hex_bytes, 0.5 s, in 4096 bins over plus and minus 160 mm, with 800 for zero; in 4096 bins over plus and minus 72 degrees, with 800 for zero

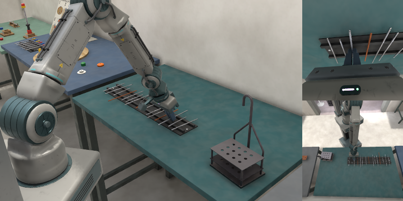R 37 692 1168, 30 92 24, -63 0 78, 3. Base. Camera 1522, -3 46 89, 100 7 0

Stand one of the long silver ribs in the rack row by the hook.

7C380366D800800800FFF800800800
